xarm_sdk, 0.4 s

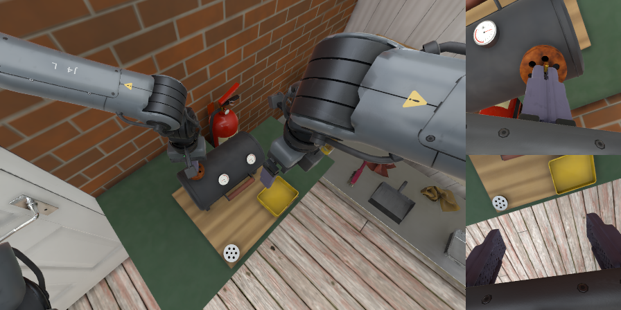R 453 17 404, 1 3 -100, 89 -46 -1, 94. L 421 265 261, 0 0 -100, -53 85 0, 3. Base. Camera 221 30 796, 47 23 -85, 44 -90 0
right.set_servo_cartesian([452.8, 17.3, 403.8, -179.5, -1.9, 62.6])
right.set_gripper_position(850)
left.set_servo_cartesian([420.7, 265.0, 261.5, -179.9, 0.1, -147.7])
left.set_gripper_position(25)
base.move(0.0, 0.0, 0.0)

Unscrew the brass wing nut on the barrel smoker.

right.set_servo_cartesian([452.7, 17.2, 403.8, -179.5, -1.9, 62.6])
left.set_servo_cartesian([420.5, 264.9, 260.5, -179.9, 0.1, -110.6])
left.set_gripper_position(0)
base.move(-0.2, 0.0, 0.0)
